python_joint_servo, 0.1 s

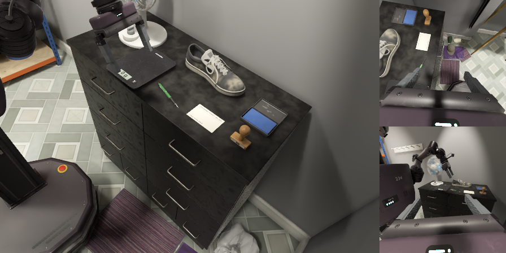R joints 64 53 -44 103 -57 63 -124, 420 -62 420, -38 92 -7, 92 38 6, 110. L joints 59 134 -19 136 -74 35 -54, 315 406 391, 47 6 -88, 9 -100 -2, 109. Torso joints 598. Camera 771 63 802, -36 52 -77, 74 66 10
right.servo_j([1.121, 0.926, -0.771, 1.790, -0.989, 1.101, -2.165])
right.gripper.move(0.110)
left.servo_j([1.023, 2.344, -0.330, 2.379, -1.290, 0.615, -0.936])
left.gripper.move(0.109)
torso.move(0.598)

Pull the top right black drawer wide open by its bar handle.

right.servo_j([1.120, 0.927, -0.771, 1.791, -0.989, 1.102, -2.166])
left.servo_j([1.130, 2.274, -0.573, 2.392, -1.134, 0.441, -1.103])
left.gripper.move(0.081)
